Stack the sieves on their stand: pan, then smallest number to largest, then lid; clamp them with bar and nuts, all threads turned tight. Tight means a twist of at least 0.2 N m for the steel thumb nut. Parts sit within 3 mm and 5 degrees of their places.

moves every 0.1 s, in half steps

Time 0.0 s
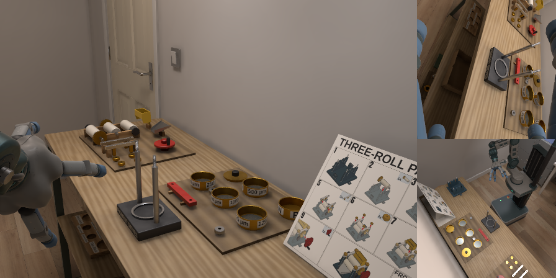C519 R431570394487552584596487523160t500407658i593500658m500593658r407500658e387516318

hold
R502500500
R508502499498504502500
R521504498493510505500
R533508496491514507500
R545510496486520510500
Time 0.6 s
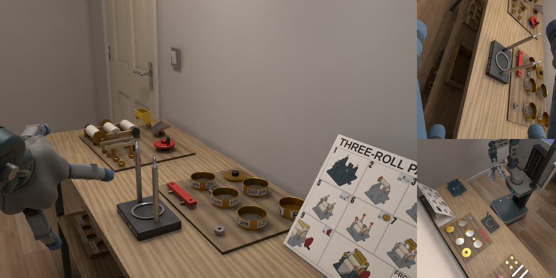C519 R435571394490555583598490518160t500407658i593500658m500593658r407500658e388516318

R558512494483528513500e507494516
R568512492483536515500e506492523
R578514493481542517500e505494527
R583512492480548519500e505496531
R583510488480554519500e500498536
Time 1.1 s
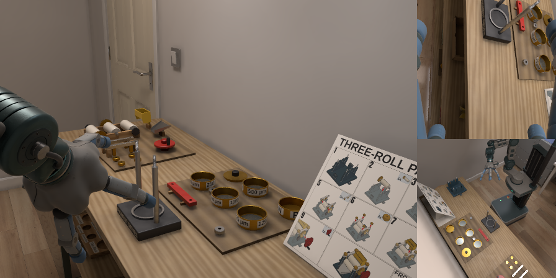C519 R454574391507567574599506485160t500407658i593500658m500593658r407500658e391515324

R585508488482560519500e494500544
R581502490484566520500e491502551
R573498488488570520500e486504556
R565496489493572519500e481506562
R553492489495574517500e474510567
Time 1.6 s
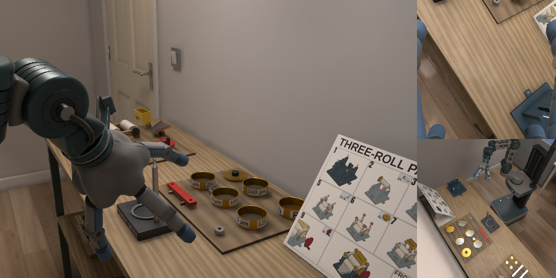C519 R475575388531579554571519432160t500407658i593500658m500593658r407500658e390516337

R540488491497576516500e468512569
R526486490502574514500e463514571
R514486490506572511500e459514570
R502486490507568509500e456516567
R491486492509564508500e457516562
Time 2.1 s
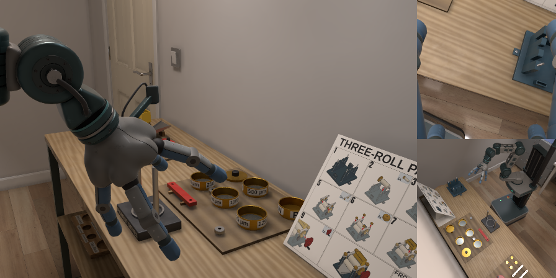C519 R482573385546582532517527405160t500407658i593500658m500593658r407500658e381519355

R485486495509558506500e458516556
R483488495509550506500e461514550
R480490497508542503500e466512543
R482494497508536501500e470510533
R484496497506526501500e477508525
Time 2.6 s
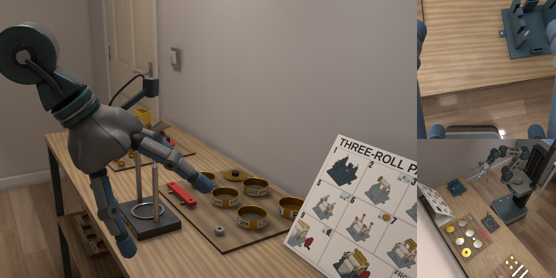C519 R478569383554583515469536412160t500407658i593500658m500593658r407500658e371522366

R488496498504516503500e487506516
R494498497502508502500
R500498500500502500500
hold
R500500500
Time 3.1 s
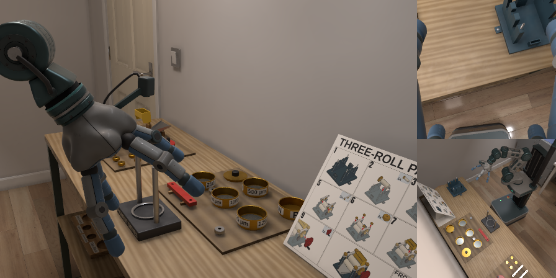C519 R476569382555583512462538415160t500407658i593500658m500593658r407500658e370523368

hold
R500496500
R500482500e500482502
R500466500e500464502
R500456500e500454500
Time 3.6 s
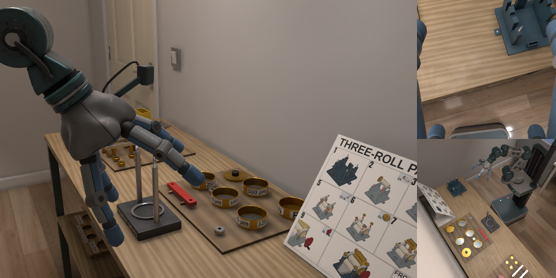C519 R476565382555583512462538415160t500407658i593500658m500593658r407500658e370520369

R500456500e500456500
R500464500e500460500
R500480500e500476500
hold
R500500500
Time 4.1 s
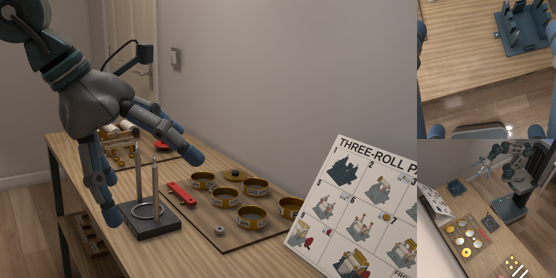C519 R476558382554583512462538415160t500407658i593500658m500593658r407500658e370512369

hold
hold
B500500501
B500500506
B500500514
B500500524
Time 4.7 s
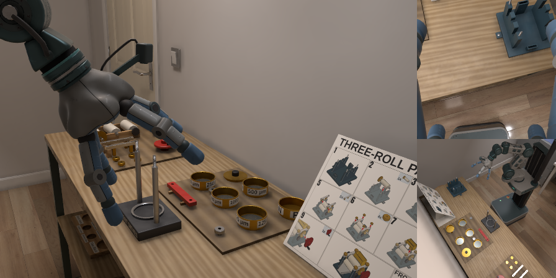C519 R476558385554583513464538415160t500407658i593500658m500593658r407500658e369512369

B500500533
B500500542
R500500502 B500500549
B500500555
B500500561
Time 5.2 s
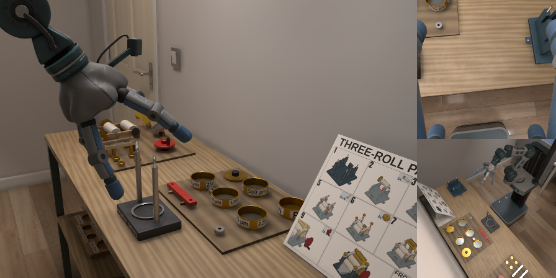C519 R468558406551583522478538410160t500407658i593500658m500593658r407500658e366512372

B500500567
B500500572
B500500575
B500500578
B500500580
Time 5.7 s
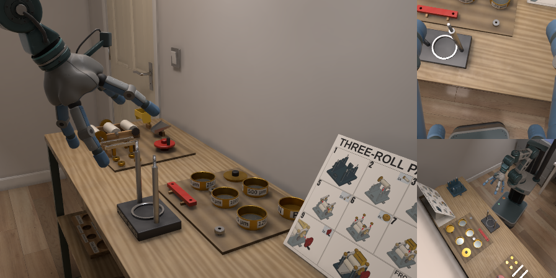C519 R449558437543583535504538407160t500407658i593500658m500593658r407500658e359512377

R498500502 B500500581
B500500581
B500500580
B500500578
B500500574
